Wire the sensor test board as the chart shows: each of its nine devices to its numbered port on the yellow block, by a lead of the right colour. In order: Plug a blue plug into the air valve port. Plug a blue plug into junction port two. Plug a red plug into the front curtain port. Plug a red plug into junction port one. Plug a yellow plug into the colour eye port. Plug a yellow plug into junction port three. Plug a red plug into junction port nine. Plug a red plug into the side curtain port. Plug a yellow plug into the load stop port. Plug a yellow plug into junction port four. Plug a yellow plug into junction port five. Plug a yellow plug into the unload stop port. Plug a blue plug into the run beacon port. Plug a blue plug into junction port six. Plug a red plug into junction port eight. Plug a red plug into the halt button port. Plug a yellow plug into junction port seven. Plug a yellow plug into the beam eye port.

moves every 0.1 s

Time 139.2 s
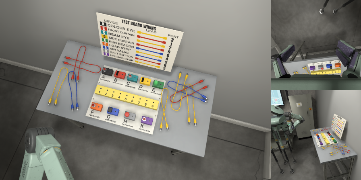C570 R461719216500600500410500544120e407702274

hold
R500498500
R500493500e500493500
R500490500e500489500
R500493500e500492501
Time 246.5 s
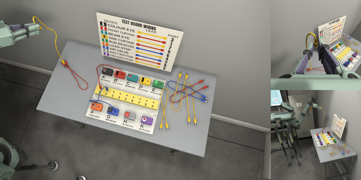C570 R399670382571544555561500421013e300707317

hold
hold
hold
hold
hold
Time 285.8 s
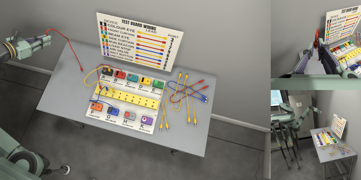C570 R402690383557551565575500434013e315721303

R501479500503500498500
R500479500503500498500
R499475500503500497500
R500472500503500497500
R500466500504500497500
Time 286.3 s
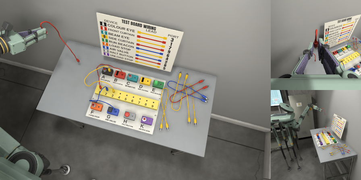C570 R402676383559545567575500434013e318716303

R501461500505500497500
R500458500505500496500
R500455500505500495500
R500456501505499496500
R501459500505499496500
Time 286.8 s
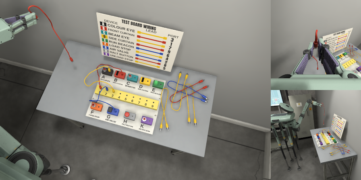C570 R402653383562535570575500434013e325705304

R501465500504500496500e514487504
R500472500504500497500e514493508
R500485501
hold
hold
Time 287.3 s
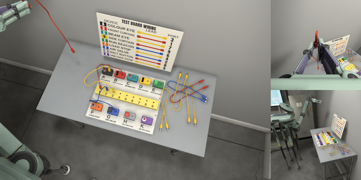C570 R402641383563529572575500434013e331701306

hold
hold
hold
hold
hold
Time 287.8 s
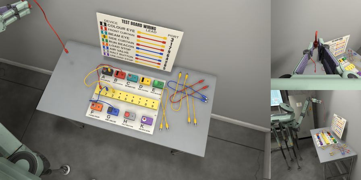C570 R402641383563529572575500434013e331701306

hold
hold
hold
hold
hold
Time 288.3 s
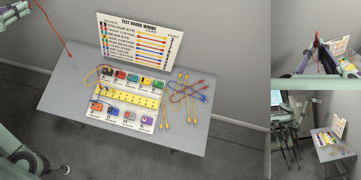C570 R402641383563529572575500434013e331701306

hold
hold
hold
hold
hold
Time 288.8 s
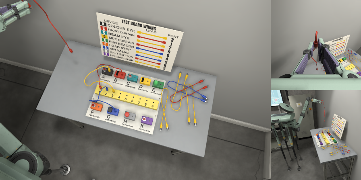C570 R402641383563529572575500434013e331701306

hold
hold
hold
hold
hold
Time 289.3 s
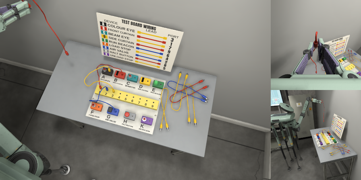C570 R402641383563529572575500434013e331701306

hold
hold
hold
hold
hold
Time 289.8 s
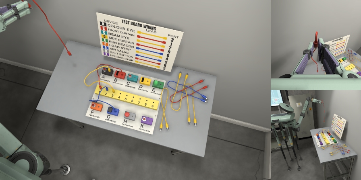C570 R402641383563529572575500434013e331701306

hold
hold
hold
hold
hold
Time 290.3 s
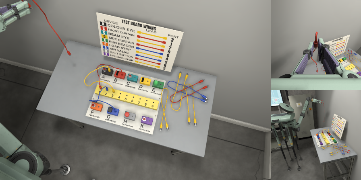C570 R402641383563529572575500434013e331701306

hold
hold
hold
hold
hold
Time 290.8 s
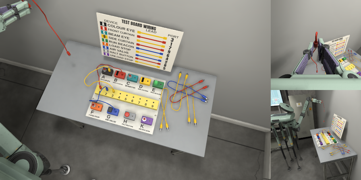C570 R402641383563529572575500434013e331701306

R525499485499504501500
R551499469499508501500e517498513
R560500463500508502500e522498517
R559501465499509502500e528498519
R558500465499510501500e533498520
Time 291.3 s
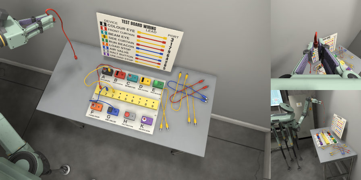C570 R429641366572532562565501424013e340700312

R560499464499510501500e537497520
R560499463499509501500e543497520
R558500464499509501500e549499520
R557501466499509501500e552500516
R558500465500509501500e554498511
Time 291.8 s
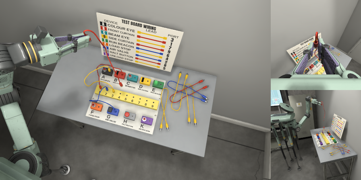C570 R461641346581535548551501414013e365699322

R559499464500509502500e557497507
R558499464499509501500e555496502
R557500464499509501500e555498497
R558500465500509501500e558499493
R558500465500509501500e555499488
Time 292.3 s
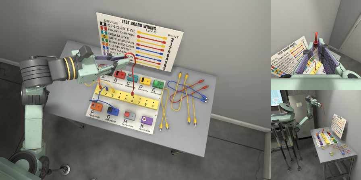C570 R494641326586538533535502406013e396697321

R558500464500509501500e556500483
R557500465500509501500e555500478
R557503465499509500500e552502477
R558521464499509500500e544513486
R559541464500509501500e536525496
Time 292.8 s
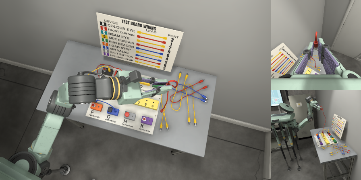C570 R526647305589541517518501402013e425698310

R559551466500509501500e533531499
R558552465499510501500e532531496
R558552464499510501500e532530491
R553551467499509501500e529529490
R532549481
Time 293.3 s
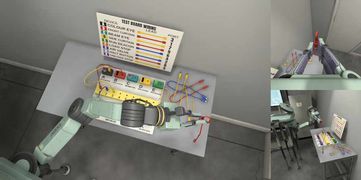C570 R556676286590544502502500400013e443714305

R510544495
R499531502
R499518502e494510510
R499511501
R497510503
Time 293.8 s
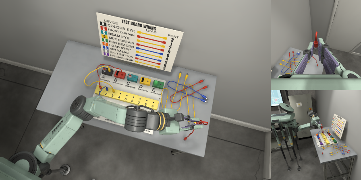C570 R556688286590543502502500400013e442724311

R496511505
R494512508499500501500
R488516513498496503500
R482521520497489505500
R477527526496481508500
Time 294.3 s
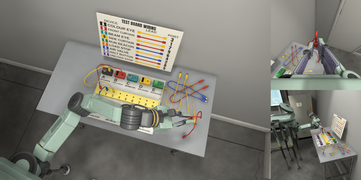C570 R551696292588547507510498400013e437728317

R475534531495474510500
R476539531495468510500
R479540529495464510500e503495496
R483540527496463508500
R486540524498463506500e510485488
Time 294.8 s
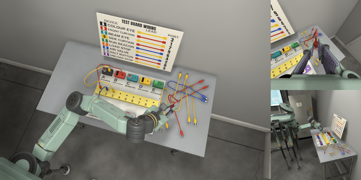C570 R539720310558563552570495428013e436727318

R486541524501462505500e507478486
R485542525502462503500e511482484
R484545526504464501500e515494485
R484546526505468500500e515499487
R486546524505476500500e509501492
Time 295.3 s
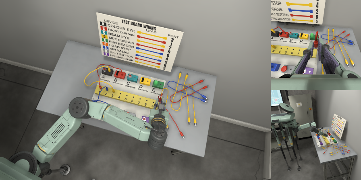C570 R531742323514560579598500482013e441721311

R488545521504483500500e503507499
R491541515e500508504
R495534509500498500500e496503505
R498526504e498502503
R499519501
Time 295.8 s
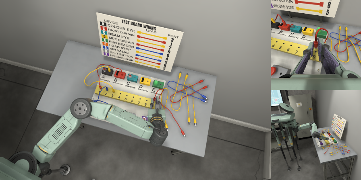C570 R527763330502557582600501498013e442724312

R500511500
hold
hold
hold
hold
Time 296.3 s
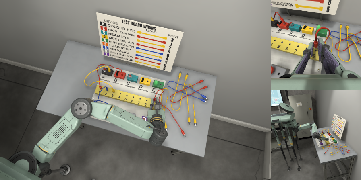C570 R527765330502557582600501498013e442725312

hold
hold
hold
hold
hold
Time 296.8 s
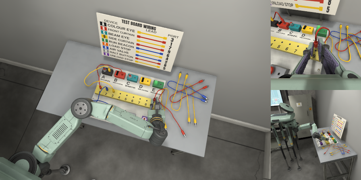C570 R527765330502557582600501498013e442725312

hold
hold
R499506498502500499500
R499511497504499498500
R499511498
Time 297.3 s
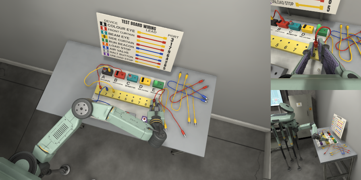C570 R527768330502554584600499498013e442726312

R500508499
R500507500
R500506500
R500505500
hold
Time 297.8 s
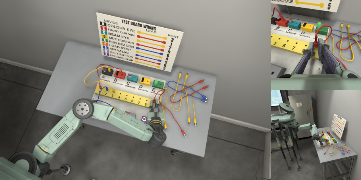C570 R527770329502553585600499498013e443727312

hold
R500506500500501500500
R501509500500501499500e499498500
R501512500e500495498
R501513500e501497498
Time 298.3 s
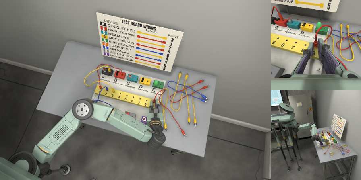C570 R527771329503551586600497498014e443726312

R500512500
hold
R500504500
R500501500
R500499500
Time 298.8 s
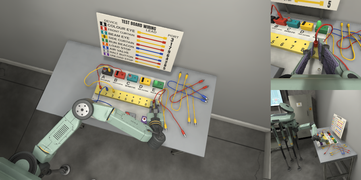C570 R527772329503553585600498498013e443725311

R500497500
hold
hold
R500501500
R500504500
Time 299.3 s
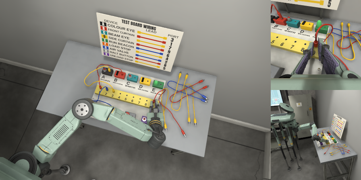C570 R527772329503553585600498498013e442725312

R500505499
R500504500
R500502500
R500500500
hold
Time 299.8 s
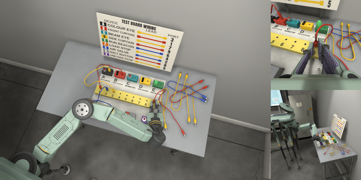C570 R527772329503553585600498498013e442725311

hold
R500500500500500500510
R500500500500500500506
hold
hold
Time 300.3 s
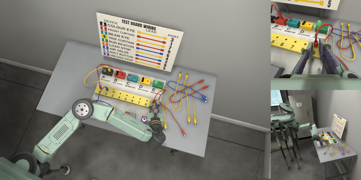C570 R527772329503553585600498498019e442725312

R500497495
R500491487
R500481480
R499470476
R499463477
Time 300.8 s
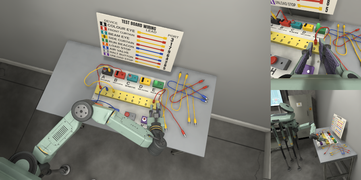C570 R527762320504553585600498497019e444721309

R499461484
R500466491
R500475496
R500484498
R500493499
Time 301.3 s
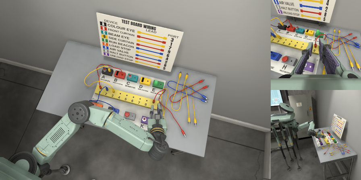C570 R526748316503553584600498498019e443713305

hold
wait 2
B500499500
B500497500
B501494500
B501491500
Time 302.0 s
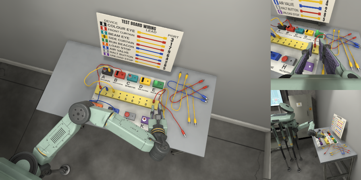C570 R527748316503553585600498498019e445713304

B501489500
B501487500
B501484500
B501482501
B502480501
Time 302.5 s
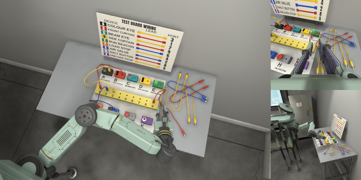C570 R535748313503553585600498498019e452713301

B502477500
B502475500
B502473500
B502472500
B503469501
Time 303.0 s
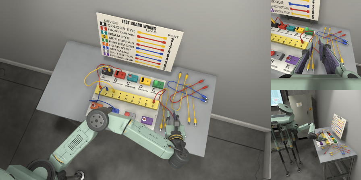C570 R548748308503553585600498498019e465713296

B503468501
B503466500
B503465500
B503463501
B503462501
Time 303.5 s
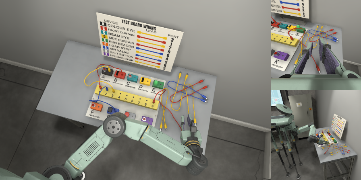C570 R565748302503553585600498498019e483713290

B503460501
B503460500
B504457500
B504456500
B504457501
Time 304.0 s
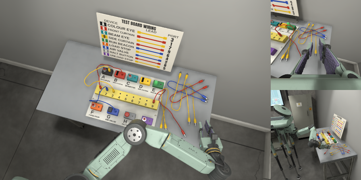C570 R587748294503553585600498498019e504713281

B504457501
B504455501
B503454501
B503455500
B504456500
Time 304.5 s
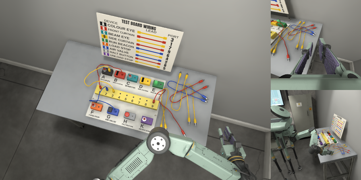C570 R610748285502553585600498498019e527713273

B504455501
B504455501
B504456501
B504457500
B504456500
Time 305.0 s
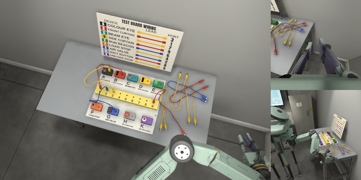C570 R632748277502553585600498499019e550713264

B503457501
B503458501
B503459501
B504459500
B504461500
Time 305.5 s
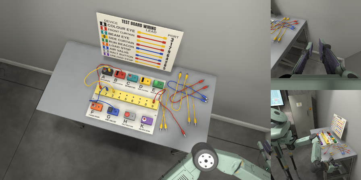C570 R654748269502553585600498499019e572713256

B503463501
B503465501
B503466500
B503467500
B502469501
